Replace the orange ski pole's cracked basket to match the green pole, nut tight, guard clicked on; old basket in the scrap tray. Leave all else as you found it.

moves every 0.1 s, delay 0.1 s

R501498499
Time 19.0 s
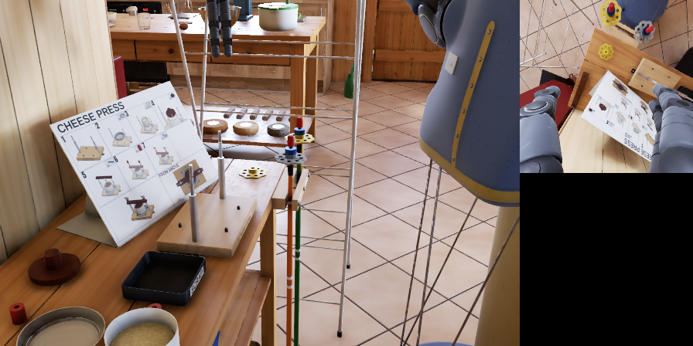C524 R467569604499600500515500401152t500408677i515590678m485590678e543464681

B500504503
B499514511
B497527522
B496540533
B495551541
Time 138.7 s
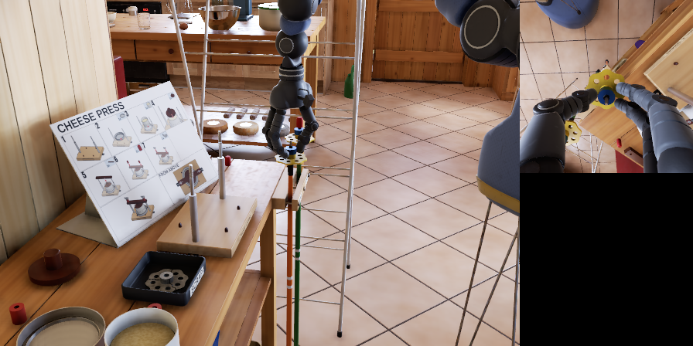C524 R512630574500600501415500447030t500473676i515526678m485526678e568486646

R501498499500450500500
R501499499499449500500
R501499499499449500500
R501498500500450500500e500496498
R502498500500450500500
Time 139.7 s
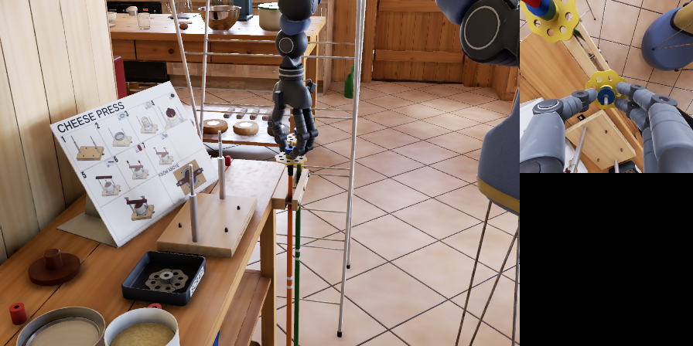C524 R512630574500600500572500431030t500473676i515526678m485526678e568482644

R501498499500449500500
R501499500500449500500e498496497
R501499500500450500500
R501498499500450500500
R501498499499450500500
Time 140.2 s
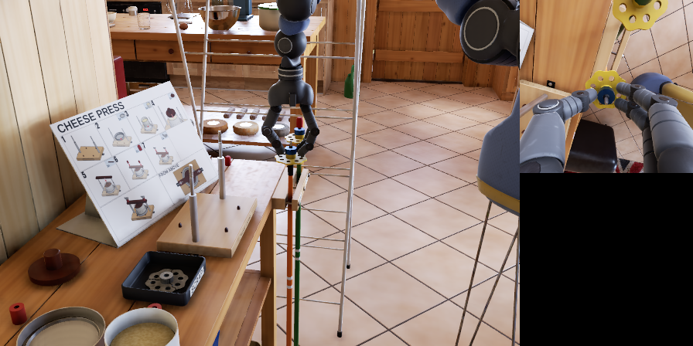C524 R512630574501600500599499514030t500473676i515526678m485526678e568480642

R502498499499450500500
R501498500499450501500e501496497
R501499500500449501500t500502500i500497500m500497500
R501499499500450500500t500504500i500495500m500495500
R502499499500450500500i500495500m500495500
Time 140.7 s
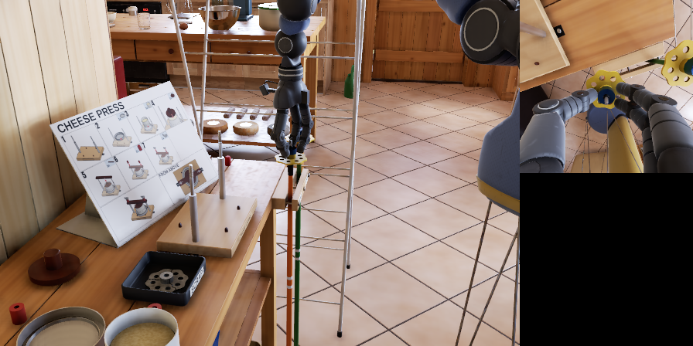C524 R512630574500600500549500587028t500474676i515525678m485525678e568477640

R501498499500450500500t500504501i500495500m500495500e499496497
R502498500500450500500t500499500i500495500m500495500
R502498499499459500500i500495500m500495500
R501498500499477500500i500500499m500495500
R501499500500493500500t500504499i500497499m500498499
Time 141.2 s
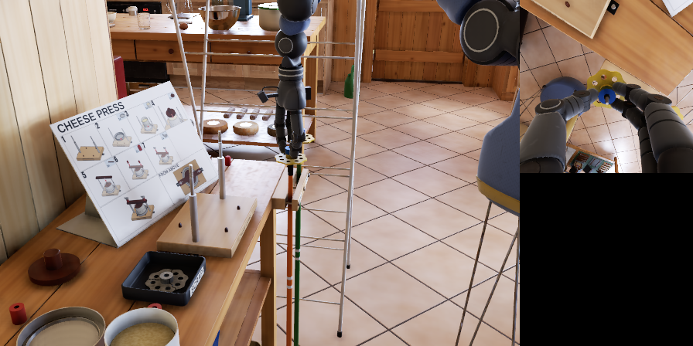C524 R512630574501600500471500596021t500475677i515519679m485518678e567475639

R501499499t500514496i500490496m500492496
R501499498500510500500t500522492i500483494m500486494
R501498499500528500500t500519493i500485495
R501498500500543500500t500516494e501504503
R501498500501549500500t500518492i500484494m500485494
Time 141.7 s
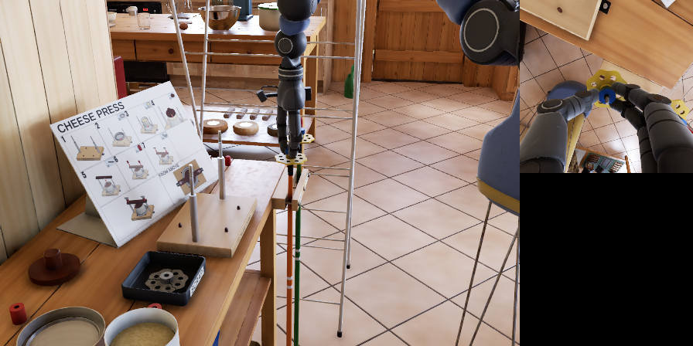C524 R512630574501600500493500600016t500478676i515517678m485516678e567476639

R501498500501550500500t500521491i500482493m500484493
R501498499501550501500t500523490m500483493
R501498500500550501500
R501498500500550500500i500482492e502504504
R502498500500551500500
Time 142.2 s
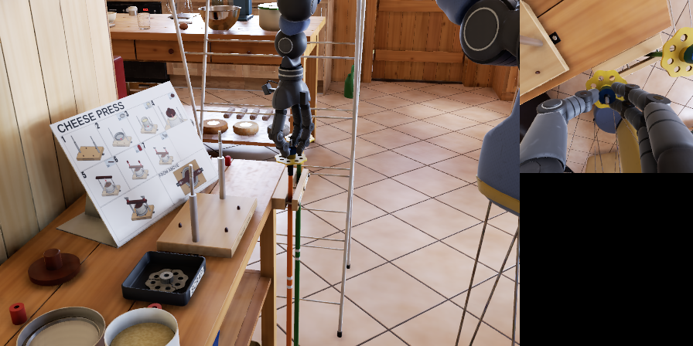C524 R512630574500600499574500568015t500478676i515517678m485515677e568478641

R502498500501550500500
R502498500501549500500
R502498500501550500500
R502498500500551500500e502504503
R502498499500550500500
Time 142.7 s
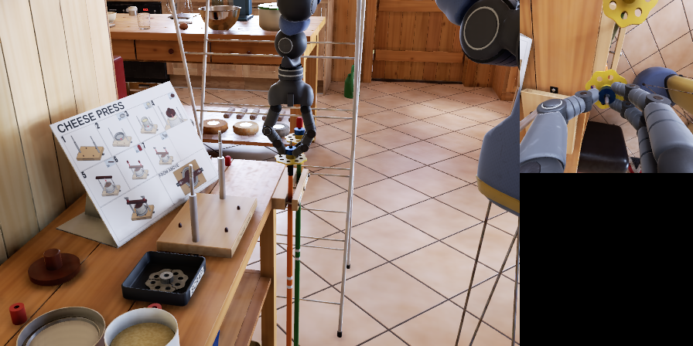C524 R512630574500600499599500484015t500478676i515517678m485515677e568481643

R503498499500550500500
R503498499501549500500
R503498499501550500500
R503498499500550500500e500503502
R503498499500550500500
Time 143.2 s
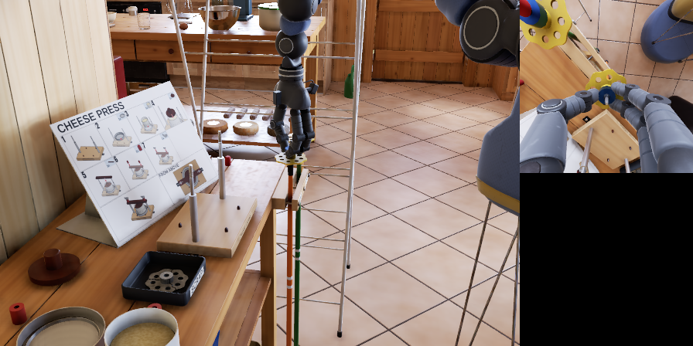C524 R512630574499600500549500413015t500478676i515517677m485515677e569483644

R503498499500550500500
R502498498500549500500
R502498498500550500500
R502498498500541500500
R501498498500523500500i500485494
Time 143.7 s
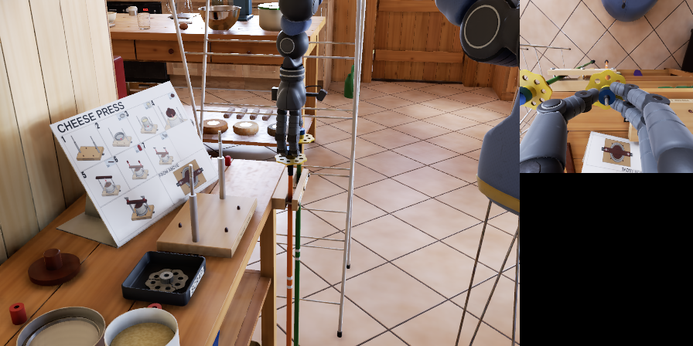C524 R512630574499600500465500406016t500478676i515515677m485517678e569484646

hold
R500498499500503500500i500487495m500479492
hold
hold
R499498499500517500500e500500499
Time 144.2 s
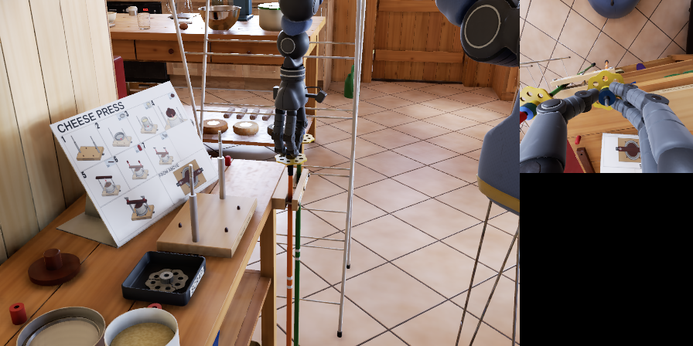C524 R512630574499600500454500411016t500477676i515514677m485518678e569485646

R499498499500531500500
R499498500500526500500
Ri500492496m500476490
hold
hold
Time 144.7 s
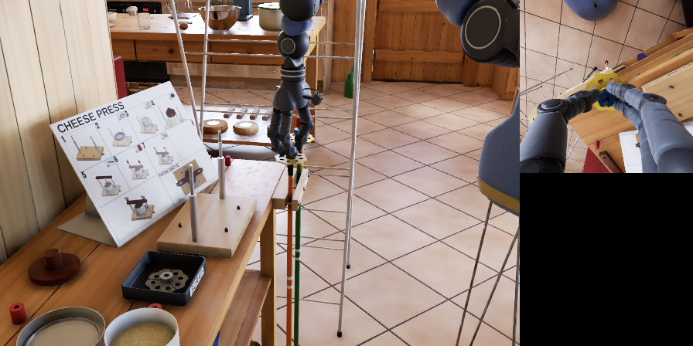C524 R513630573500600500430500428014t500478676i515510676m485520679e569485646

Rt500512496i500497499m500487496
Rt500499500i500499500m500499500
Rt500498500i500501500m500501500
Rt500497500i500503500m500502500
Rt500497500i500504500m500503500
Rt500494500i500513500m500506499
Rt500496500i500517500
Rt500499500i500517500m500503499
Ri500509501m500501500
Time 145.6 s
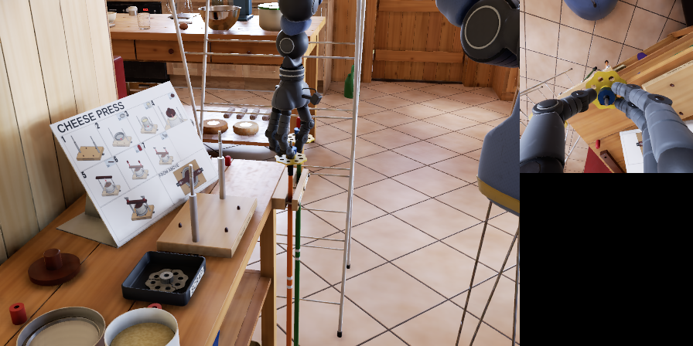C524 R512630574500600500429500429030t500471676i515521677m485527678e569485646

R502498498i500502501m500499500
Ri500498501
hold
Ri500498500
hold
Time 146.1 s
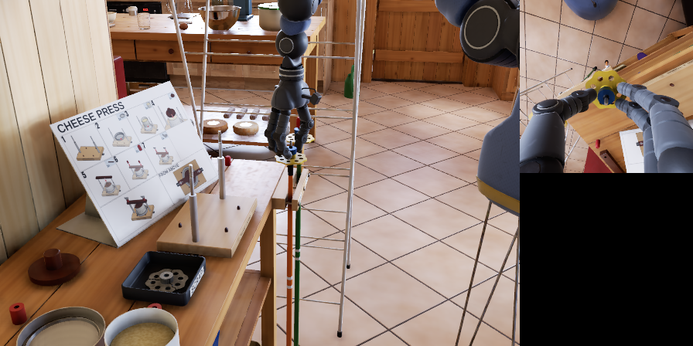C524 R512630574500600500429500429032t500472676i515527678m485527678e569485646

hold
R501492499
R501485499
R502476499
R501470501
R494470508t500503499i500497499m500497499
R487475517t500499500i500500501m500499500
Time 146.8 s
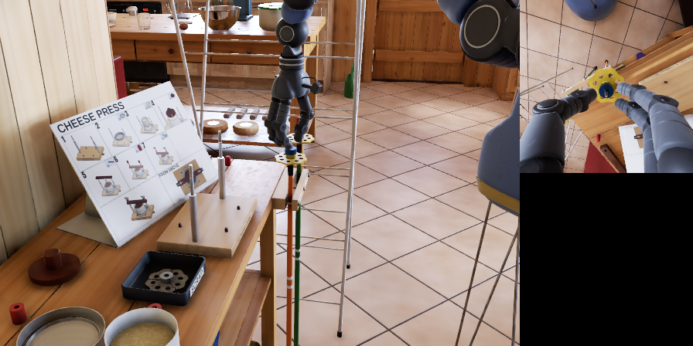C524 R512622574499600500429500429032t500472676i515527678m485527678e574480645

R476487528t500502500i500498500m500498500e508493499
R469498537t500503500i500498500m500498500e501499500
R466507542t500500501i500499500m500500501
R466510542m500501500
R467512541i500501500
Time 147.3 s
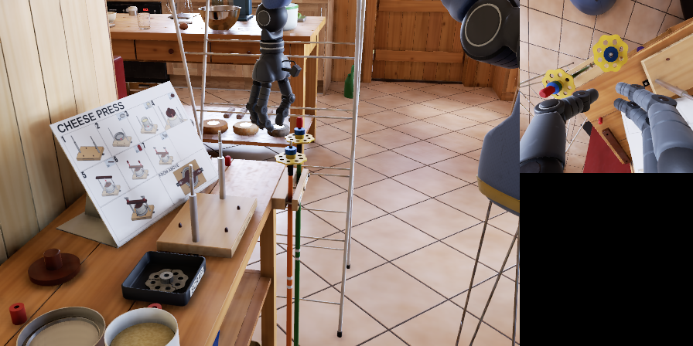C524 R499617589500600500429500429027t500475676i515525678m485524678e577477644

R467514541t500499500
R466517540e480516502
R467520540e479517502
R468524539
R471528537
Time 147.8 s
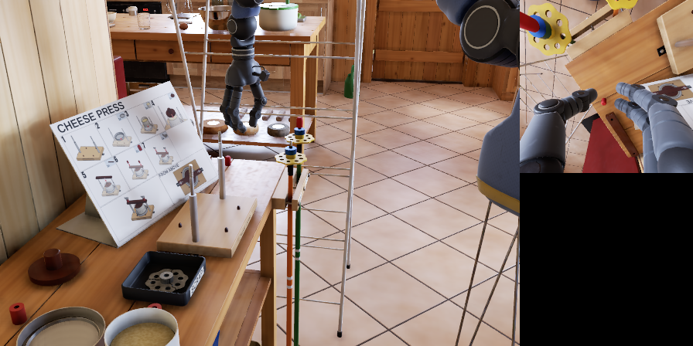C524 R481626610501600499430500429030t500473677i515525678m485526678e570483645

R476533530
R482536522
R490533512
R496527505
R501519500
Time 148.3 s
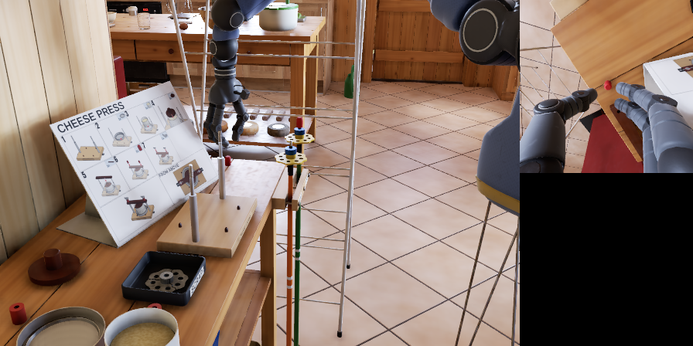C524 R469643625501600500429500429030t500473677i515525678m485526678e560497648

R501512499
R501505499
hold
hold
hold
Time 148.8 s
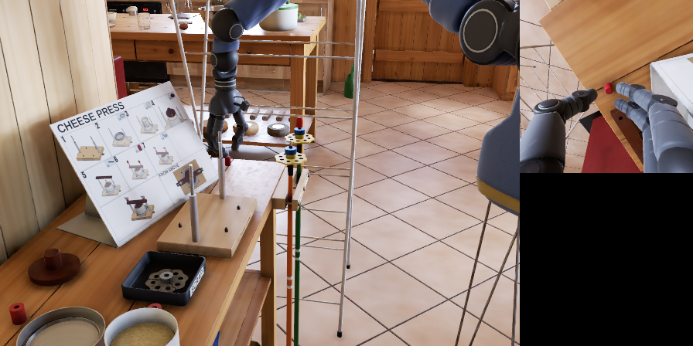C524 R468649625500600500429500429030t500473677i515525678m485526678e558501649

R501503500
R501507500
R501511500
R501512499e493511501
R502511499
R502508500
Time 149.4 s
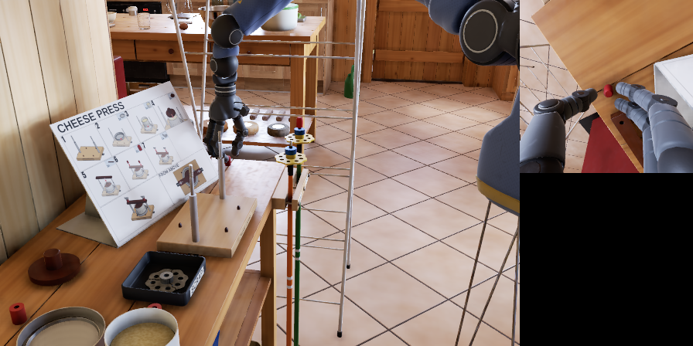C524 R468654625500600500429500429030t500473677i515525678m485526678e556504649

R502505500
R501502499
R501500499
hold
hold
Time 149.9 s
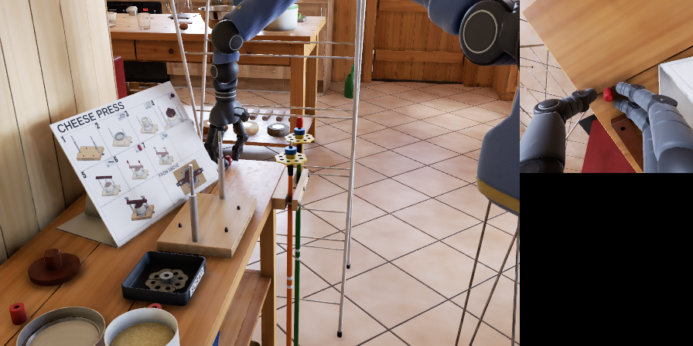C524 R468657625500600500429500429030t500473677i515525678m485526678e555506650

hold
Rt500505500i500495500m500496500
hold
Rt500505500i500495500m500496500
Rt500505500i500495500m500495500
Rt500505500i500495500
Rt500505500i500495500m500496500
